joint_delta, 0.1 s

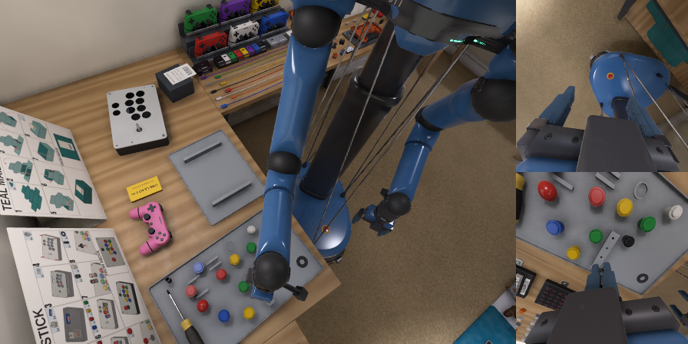R joints -17 31 80 0 -112 93, 586 -58 899, 0 0 -100, -97 -25 0, 8. L joints 0 -40 120 0 -79 0, 180 217 710, 0 0 -100, 0 -100 0, 94. Torso joints 665. Base. Camera 709 -83 1734, -45 -15 -88, -45 89 8

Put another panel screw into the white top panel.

R553479536500484402492 L498500500500500502500 B500500500
